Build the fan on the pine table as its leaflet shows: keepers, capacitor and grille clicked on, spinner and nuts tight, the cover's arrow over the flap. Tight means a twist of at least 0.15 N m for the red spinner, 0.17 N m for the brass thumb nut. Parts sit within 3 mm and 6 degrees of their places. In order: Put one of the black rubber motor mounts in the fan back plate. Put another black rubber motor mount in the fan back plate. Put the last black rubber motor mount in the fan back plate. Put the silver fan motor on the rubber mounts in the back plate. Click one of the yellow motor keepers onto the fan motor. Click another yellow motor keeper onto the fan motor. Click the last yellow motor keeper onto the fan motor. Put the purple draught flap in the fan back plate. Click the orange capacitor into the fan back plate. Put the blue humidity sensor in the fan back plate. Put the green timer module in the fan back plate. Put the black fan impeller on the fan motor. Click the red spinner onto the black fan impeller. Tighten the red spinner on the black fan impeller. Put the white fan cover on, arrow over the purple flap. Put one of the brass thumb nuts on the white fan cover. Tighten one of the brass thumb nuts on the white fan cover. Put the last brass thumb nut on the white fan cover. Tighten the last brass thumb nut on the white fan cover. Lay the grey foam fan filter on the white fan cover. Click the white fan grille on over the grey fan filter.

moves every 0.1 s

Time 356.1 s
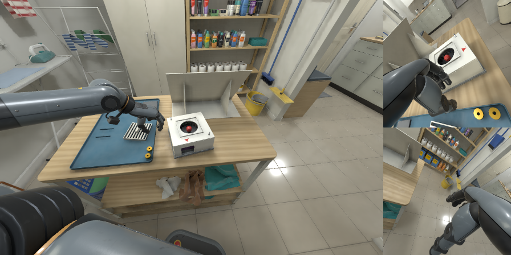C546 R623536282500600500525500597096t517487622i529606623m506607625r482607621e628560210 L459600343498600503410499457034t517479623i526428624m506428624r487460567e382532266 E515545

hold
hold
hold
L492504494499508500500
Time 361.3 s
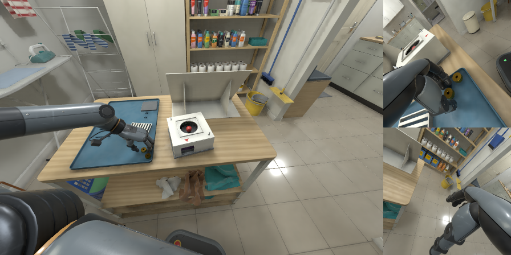C546 R623536282500600500525500597096t517487622i529606623m506607625r482607621e628560210 L445623334500600500401500488034t517479623i526428624m506429625r487460567e382532266 E515545

L500505500
hold
Lm500499500
Lt500498500i500502500m500503500
Lt500496500i500504500m500505500
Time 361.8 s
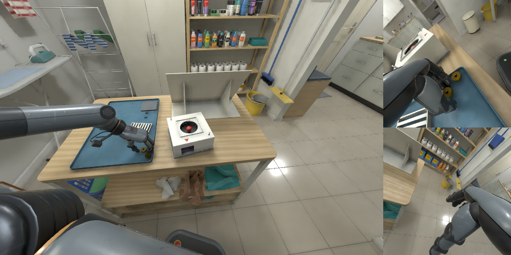C546 R623536282500600500525500597096t517487622i529606623m506607625r482607621e628560210 L445624334500600500401500488032t517478623i526429624m506430625r487460567e382532267 E515545

Li500504500
Lt500496500i500504500m500505500
Lt500497500i500504500m500505500
Lt500497500i500504500m500505500
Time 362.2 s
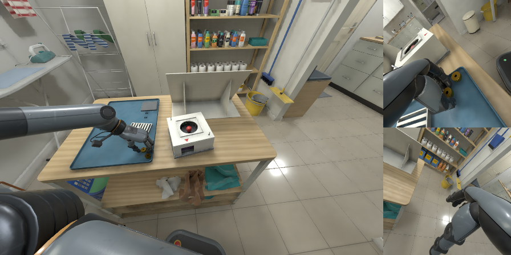C546 R623536282500600500525500597096t517487622i529606623m506607625r482607621e628560210 L445624334500600500401500488022t517474623i525434625m506436625r487460567e382532267 E515545

Lt500497500i500504500m500505500
Lt500501500i500505500m500500499
Li500505500m500499499
Li500505500
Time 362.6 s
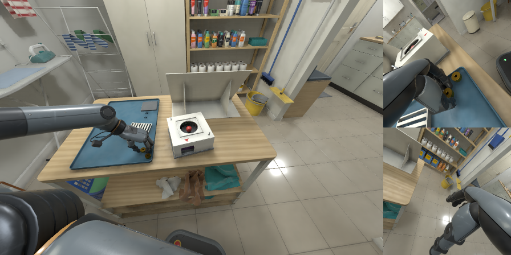C546 R623536282500600500525500597096t517487622i529606623m506607625r482607621e628560210 L445624334500600500401500488021t517475623i525439625m506437624r487460567e382532267 E515545

Lt500494499i500501499m500503499
Lt501487497i500503498m500507498r500500497
Lt501488498i500502499m500506499
Lt501488498i500504499r500500497
